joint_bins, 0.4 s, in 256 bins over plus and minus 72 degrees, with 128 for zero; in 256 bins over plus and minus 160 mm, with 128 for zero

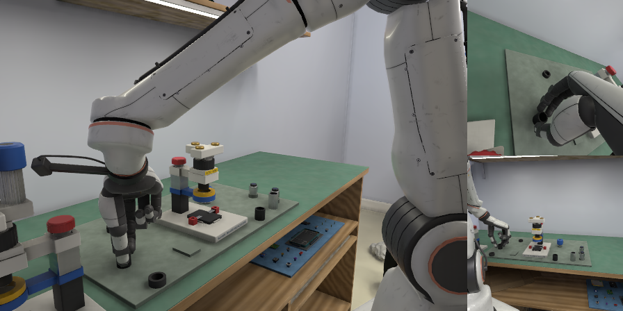R joints -48 6 118 -63 58 82, 489 298 43, 0 0 -100, 94 -34 0, 23, tips 21 45 177, 34 89 178, 9 89 178, -14 57 94, -30 55 85. Torso joints 328. Base. Camera -117 462 359, 80 -56 -21, -57 -82 1

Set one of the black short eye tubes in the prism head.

128 127 128 128 129 127 10 129 138 126 127 124 127 128 125 126 128 128 124 128 129 124 128 128 128 128
